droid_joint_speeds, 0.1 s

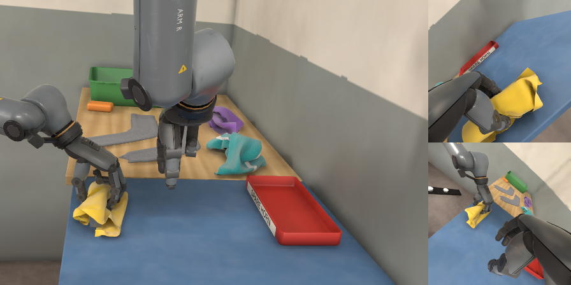R joints 131 52 -144 131 66 5 39, 446 -16 191, 0 1 -100, 25 97 1, 40, tips 17 18 124, 26 75 124, 6 75 124, -13 40 67. L joints -28 52 -19 135 16 -46 25, 392 245 27, 6 -2 -100, -95 32 -6, 30, tips 17 -22 124, 26 -69 125, 6 -68 125, -13 -40 66. Torso joints 683. Camera 183 -753 494, 39 87 -30, 92 -38 10

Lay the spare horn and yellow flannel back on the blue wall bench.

[0.00, 0.00, 0.00, 0.00, 0.00, 0.00, 0.00, 0.58, 0.000, 0.000, 0.000, 0.000, 0.000, 0.000, 0.000, 0.000, 0.000, 0.000, 0.000, 0.000, 0.00, 0.00, 0.00, 0.00, 0.00, 0.00, 0.00, 0.89, 0.000, -0.014, 0.000, -0.002, 0.016, 0.001, 0.000, 0.017, 0.001, 0.000, 0.000, 0.000, 0.000]
